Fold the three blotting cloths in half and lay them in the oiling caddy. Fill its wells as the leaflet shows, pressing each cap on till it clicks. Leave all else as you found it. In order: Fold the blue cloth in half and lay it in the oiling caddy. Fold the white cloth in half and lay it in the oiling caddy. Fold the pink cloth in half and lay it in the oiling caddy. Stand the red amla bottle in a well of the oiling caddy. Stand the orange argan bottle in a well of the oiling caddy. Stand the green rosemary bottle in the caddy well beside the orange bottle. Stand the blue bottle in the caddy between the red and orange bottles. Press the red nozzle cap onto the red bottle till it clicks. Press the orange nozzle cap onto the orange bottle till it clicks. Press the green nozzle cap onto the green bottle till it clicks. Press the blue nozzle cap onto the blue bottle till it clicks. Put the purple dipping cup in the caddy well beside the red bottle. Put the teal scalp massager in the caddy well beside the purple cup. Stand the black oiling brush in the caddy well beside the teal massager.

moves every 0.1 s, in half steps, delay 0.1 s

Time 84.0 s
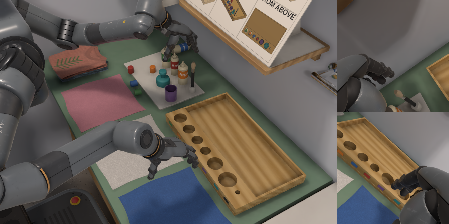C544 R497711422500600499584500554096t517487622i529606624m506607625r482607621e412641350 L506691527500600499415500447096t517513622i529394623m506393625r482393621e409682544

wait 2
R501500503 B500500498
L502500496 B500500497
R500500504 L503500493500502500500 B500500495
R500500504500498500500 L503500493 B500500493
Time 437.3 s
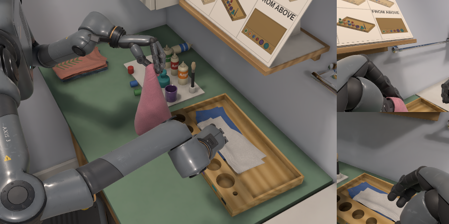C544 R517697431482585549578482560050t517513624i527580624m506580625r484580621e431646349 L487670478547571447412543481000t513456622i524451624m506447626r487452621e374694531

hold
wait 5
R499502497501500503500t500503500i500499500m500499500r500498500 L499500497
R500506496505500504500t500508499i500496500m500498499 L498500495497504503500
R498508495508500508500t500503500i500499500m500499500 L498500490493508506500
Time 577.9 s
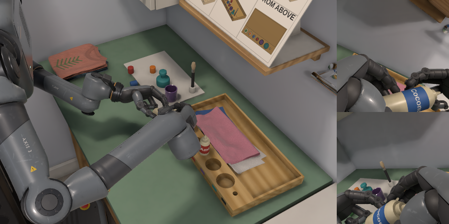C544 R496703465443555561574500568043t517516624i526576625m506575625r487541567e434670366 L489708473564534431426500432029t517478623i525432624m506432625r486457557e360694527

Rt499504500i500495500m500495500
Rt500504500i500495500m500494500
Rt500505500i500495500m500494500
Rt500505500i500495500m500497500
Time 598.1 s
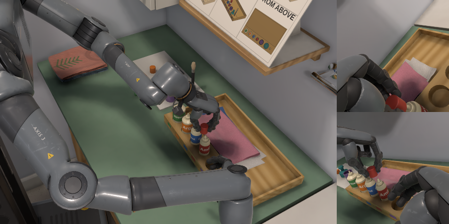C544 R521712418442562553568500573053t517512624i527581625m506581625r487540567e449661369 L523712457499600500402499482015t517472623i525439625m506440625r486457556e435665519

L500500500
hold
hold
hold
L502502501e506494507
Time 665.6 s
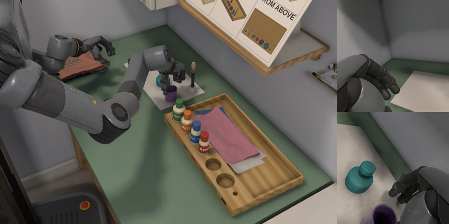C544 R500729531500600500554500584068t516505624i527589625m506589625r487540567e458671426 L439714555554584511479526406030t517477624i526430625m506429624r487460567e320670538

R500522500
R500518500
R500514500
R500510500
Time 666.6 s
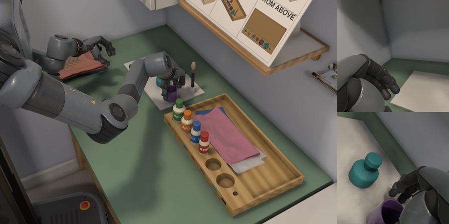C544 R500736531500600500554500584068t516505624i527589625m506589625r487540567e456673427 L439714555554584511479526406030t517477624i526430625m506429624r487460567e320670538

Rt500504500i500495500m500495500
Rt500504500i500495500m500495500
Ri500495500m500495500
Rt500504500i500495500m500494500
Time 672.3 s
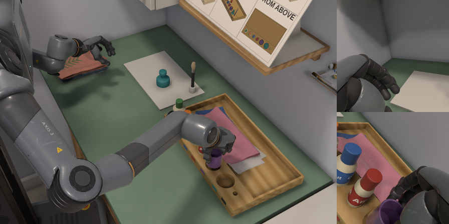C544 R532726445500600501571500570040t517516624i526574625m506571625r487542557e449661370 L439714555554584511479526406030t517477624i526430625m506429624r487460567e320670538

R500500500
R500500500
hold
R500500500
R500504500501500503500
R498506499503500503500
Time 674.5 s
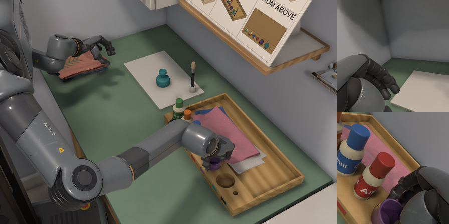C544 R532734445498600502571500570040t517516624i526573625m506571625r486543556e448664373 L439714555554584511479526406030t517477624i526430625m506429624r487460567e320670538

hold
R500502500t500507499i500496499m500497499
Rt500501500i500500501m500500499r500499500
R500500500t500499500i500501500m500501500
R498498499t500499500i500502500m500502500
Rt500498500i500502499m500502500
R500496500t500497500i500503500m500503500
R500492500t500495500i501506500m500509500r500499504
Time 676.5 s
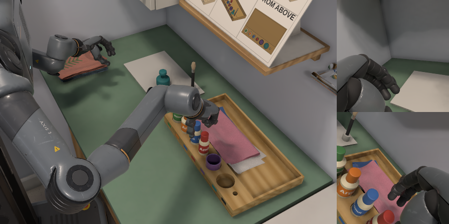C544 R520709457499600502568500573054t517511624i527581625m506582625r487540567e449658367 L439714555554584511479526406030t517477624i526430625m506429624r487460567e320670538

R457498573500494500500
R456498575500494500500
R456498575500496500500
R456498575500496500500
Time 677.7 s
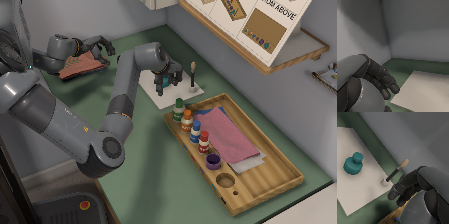C544 R495710507499600501558500581054t517511624i527581625m506582625r487540567e457672399 L439714555554584511479526406030t517477624i526430625m506429624r487460567e320670538

R488518577500494500500
R490518576500494500500
R490518576501494498500
R492518577501494498500
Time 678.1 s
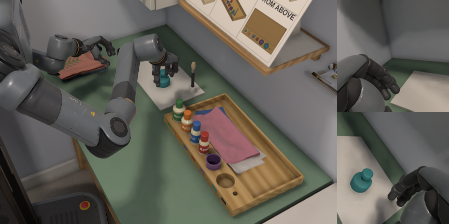C544 R492714525499600500554500584054t517511624i527581625m506582625r487540567e459672414 L439714555554584511479526406030t517477624i526430625m506429624r487460567e320671538

R493518575501494498500
R495518576501496498500
R499516575501496498500
R502518574501496498500
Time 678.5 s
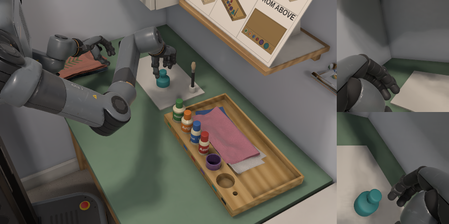C544 R491718542500600500551501586054t517511624i527581625m506582625r487540567e458670431 L439714555554584511479526406030t517477624i526430625m506429624r487460567e320671538

R501518570
R502510542503498499500
hold
hold
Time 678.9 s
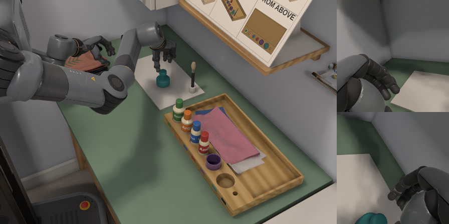C544 R492721554500600500549500587054t517511624i527582625m506582625r487540567e455666446 L439715556554584511479526406030t517477624i526430625m506429624r487460567e320671538

R501498498
R500500500t500503500i500497500m500497500
R499504502t500502500i500499500m500499500e507492499
R500508500t500507500i500497500m500497500r500500499e511490500
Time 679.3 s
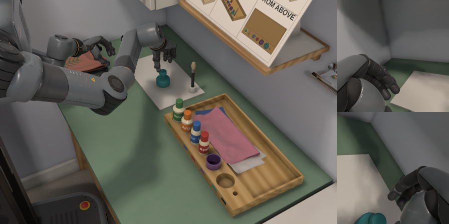C544 R492721553500600501549499587052t517512624i527580625m506581625r487540567e455666446 L439714555554584511479526406030t517477624i526430625m506429624r487460567e320670538

R501512498t500504500i500497500m500497500r500499500e508492501
R501514498t500504500r500500499e506494502
R501518498t500501500r500500501
R500522500t500503500i500498500m500498500r500501500
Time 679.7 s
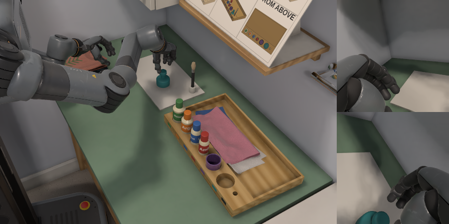C544 R492724553500600500549499587044t517517624i526577625m506578625r487540566e457664446 L439714555554584511479526406030t517477624i526430625m506429624r487460567e320670538

R500524500t500499500i500499500m500499500r500500501
R500524500e500498504
R498520499i500501500e507492503
R501516498e505494504
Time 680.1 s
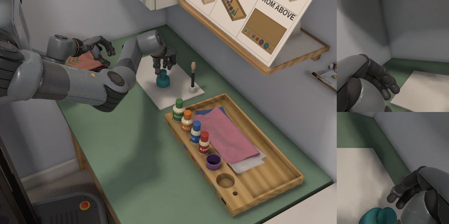C544 R492729554500600500549500587043t517517624i526576625m506577625r487540567e456664447 L439715555554584511479526406030t517477624i526430625m506429624r487460567e320670538

R500512500e502494505
R499508502e503494503
R500504500
hold
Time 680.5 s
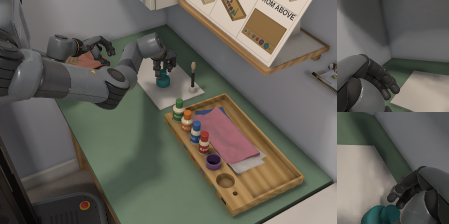C544 R492732554500600500549499587044t517516624i526577625m506577625r487540567e457663448 L439715555554584511479526406030t517477624i526430625m506429624r487460567e320670538

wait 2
Rt500505500i500495500m500495500
hold
Rt500505500i500495500m500495500
Rt500504500i500495500m500495500
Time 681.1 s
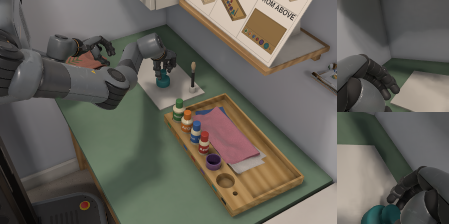C544 R492732554500600501549499587038t517519624i526574625m506573625r487540567e457663448 L439714555554584511479526406030t517477624i526430625m506429624r487460567e320671538

Rt500504500i500495500m500495500
Rt500504500i500495500m500495500
Rt500504500i499495500m500495500
Rt500505500i499495500m500495500
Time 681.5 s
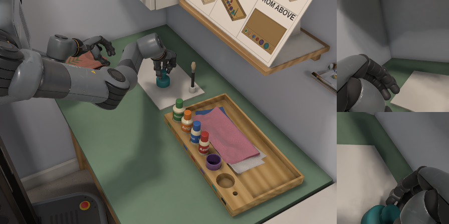C544 R492732553500600501549499587028t517524624i525568625m506568625r487540567e457663448 L439714555554584511479526406030t517477624i526430625m506429624r487460567e320671538

Rt500500499i500499500m500495500
Rm500495500
Rt500506499i500496499m500498499r500500499
Rt501515497i499492498m500496498r500500497
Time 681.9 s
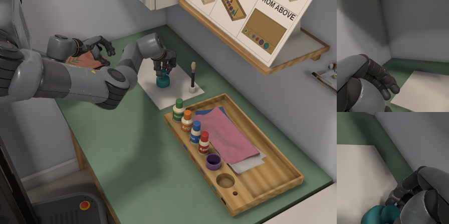C544 R492732554500600501549499587025t517524623i525566625m506563625r487540567e457663448 L439714555554584511479526406030t517477624i526430625m506429624r487460567e320671538

Rt501518496i499492498m500496497
Rt502515497r500500497
Ri499491497m500496498r500500497
Ri499491498r500500497
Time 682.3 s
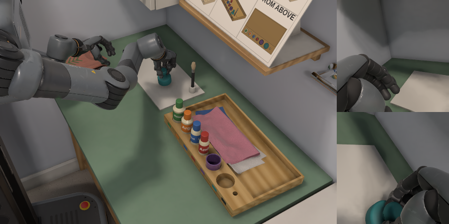C544 R492732553500600501549499587016t516530623i525565625m506561623r487540564e457663448 L439714555554584511479526406030t517477624i526430625m506429624r487460567e320671538

Rt502512497r500500497
Ri499491498m500496499r500500497
Rt502514496i499490497m500495499
R501492498r500501497
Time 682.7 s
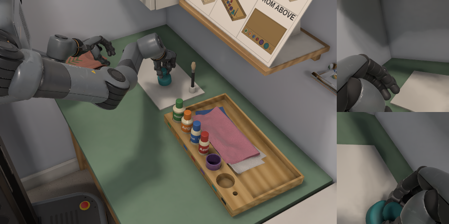C544 R492732554500600501549499587016t516529623i525564625m506560623r487540560e457663448 L439714555554584511479526406030t517477624i526430625m506429624r487460567e320671538

R499482497t502515496i499489497m500495498
R500470496
R499460493t502516496r500501499
R497456486t503518495i499488497m500494498
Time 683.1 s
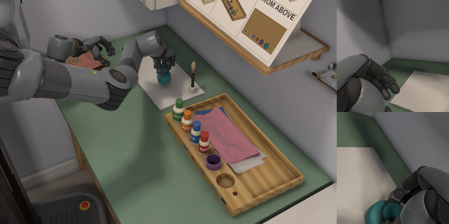C544 R492728553500600501549499587016t516529623i525564625m506559624r487541558e458662446 L439715555554584511479526406030t517477624i526430625m506429624r487460567e320671538

R497458475497502501500i499488496m500494497r500501499
R497462460r500501499
R501466446499502502500
R504470432499502502500e525498430
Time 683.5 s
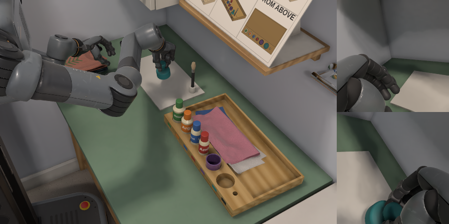C544 R491719548500600500550500587015t516530623i525563625m506559624r486542557e463662438 L439715555554584511479526406030t517477624i526430625m506429624r487460567e320670538

R503474425499502502500e522496425
R503474425498502504500
R504476426497504503500
R505474431497504503500
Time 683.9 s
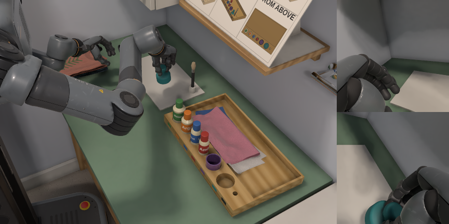C544 R492712532499600500552500586015t516530623i525563625m506559623r486543556e467661421 L439715555554584511479526406030t517477624i526430625m506429624r487460567e320670538

R502470432498504504500
R501468434498506504500
R502468432497506503500
R501470434497504503500
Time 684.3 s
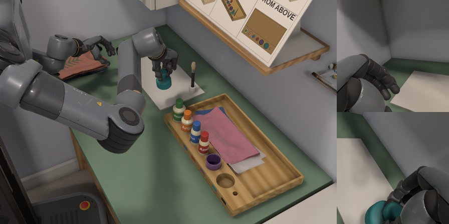C544 R492706517498600499555502584015t516530623i525563625m506559623r486543556e468660407 L439715555554584511479526406030t517477624i526430625m506429624r487460567e320670538

R505474435497504503500
R511478435497506503500e499478445
R517484438497506503500e496476446
R523492440497506503500e492480451
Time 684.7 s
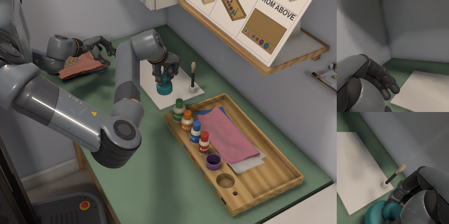C544 R493700502497600497558504581015t516530623i525563625m506559623r486543556e467656394 L439714555554584511479526406030t517477624i526430625m506429624r487460567e320670538

R528496442498506504500
R531500441498506504500
R533500440497506503500
R534500438497506503500
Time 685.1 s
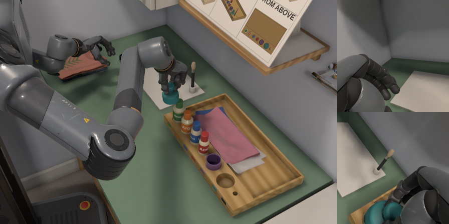C544 R499699489494600496562506579015t516530623i525563625m506559623r486543556e465652383 L439714555554584511479526406030t517477624i526430625m506429624r487460567e320670538

R536500439497506503500
R537502437497506503500
R537500437497508503500
R537500437497508503500
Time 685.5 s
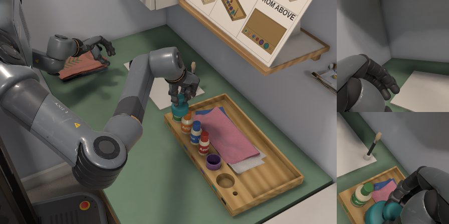C544 R507699475492600494565510576015t516530623i525563625m506559623r486543556e462648375 L439714555554584511479526406030t517477624i526430625m506429624r487460567e320670538

R539502438498506504500
R538502440499506502500
R538502440497506501500
R538500440497506503500e491474479
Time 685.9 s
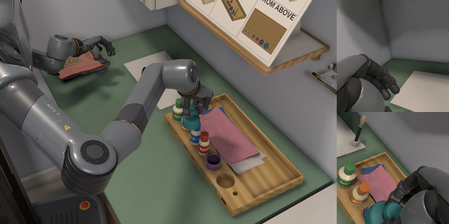C544 R515699461489599494568512572015t516530623i525563625m506559623r486543556e459643368 L439714555554584511479526406030t517477624i526430625m506429624r487460567e320670538

R537500442497506503500e492476482
R539504442497506501500e495482487
R541508441499506502500
R547514439499504502500
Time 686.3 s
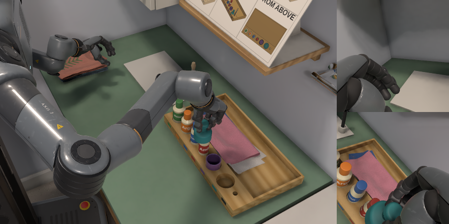C544 R523700448487599492571515568015t516530623i525563625m506559623r486543556e457639364 L439715555554584511479526406030t517477624i526430625m506429624r487460567e320670538

R551522439497504501500
R551530443497504501500
R546536452499504502500t504518494
R534540464500504500500
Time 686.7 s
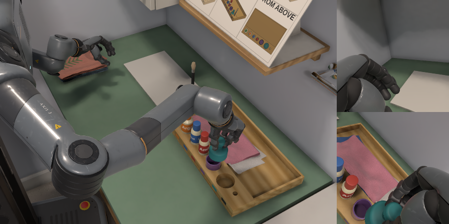C544 R534704434486599492573516566015t516530623i525563625m506559623r486543556e457639364 L439714555554584511479526406030t517477624i526430625m506429624r487460567e320670538

R521542476498504499500
R509546489
R503546497
R499542502
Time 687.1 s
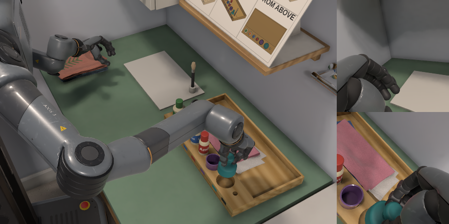C544 R539714428484598491575517564015t517530623i525564625m506559623r486543556e458643366 L439714555554584511479526406030t517477624i526430625m506429624r487460567e320670538

R500532500
R498522499
hold
hold
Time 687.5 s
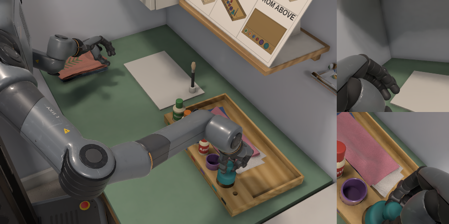C544 R539722428485598491575517564015t517530623i525564625m506559623r486543556e458646368 L439714555554584511479526406030t517477624i526430625m506429624r487460567e320671538

hold
hold
hold
R500500500501500498500
R500500500502500496500
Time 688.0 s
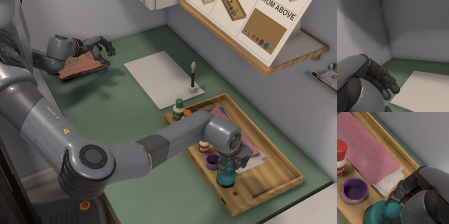C544 R539722428485598491575517564015t517530623i525564625m506559623r486543556e457646368 L439714555554584511479526406030t517477624i526430625m506429624r487460567e320671538

R497502501503500497500t502517495i499487496m500495498
R497504501503500497500
R498506499502500496500
R501510498502500496500
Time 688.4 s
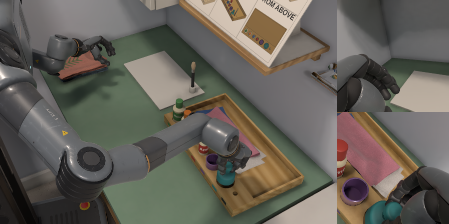C544 R539723429488599493575514564015t517530623i525564625m506559623r486543556e456647367 L439714555554584511479526406030t517477624i526430625m506429624r487460567e320671538

R501512498
R500512500
R499512502
R499514502
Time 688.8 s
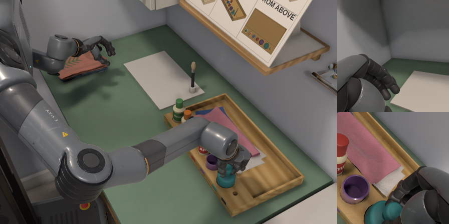C544 R539725428489599494575513564015t517530623i525564625m506559623r486543556e456648367 L439714555554584511479526406030t517477624i526430625m506429624r487460567e320671538

R500514500
R500512500
R498512499
R498512499
